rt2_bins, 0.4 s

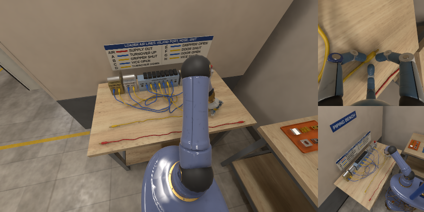R 433 -361 16, 0 -54 -84, -87 -42 27, 24, tips 0 -20 133, 17 10 132, -17 10 133. Base. Head -12 52. Camera 13 135 709, 60 -13 -79, -21 -98 0

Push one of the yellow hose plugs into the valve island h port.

0 128 125 124 128 129 127 212 128 128 128 128 128 128 128 128 128 128 128 128 128 128
